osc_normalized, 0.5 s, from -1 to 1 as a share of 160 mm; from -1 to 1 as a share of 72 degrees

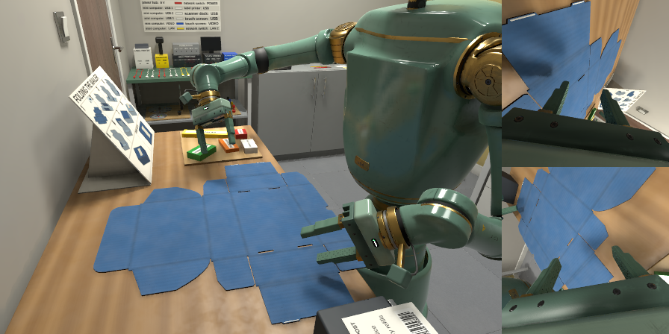R 518 -185 901, 0 61 -79, 69 -58 -44, 90. L 442 246 869, 67 -53 -51, 45 -25 86, 56. Base. Camera 703 612 1258, -30 -83 -47, -94 34 1

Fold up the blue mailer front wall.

[0.044, -0.043, -0.022, 0.247, 0.368, -0.279, -0.64, -0.603, -0.061, -0.026, -0.156, -0.185, -0.171, -0.02, 0.000, 0.000, 0.000]
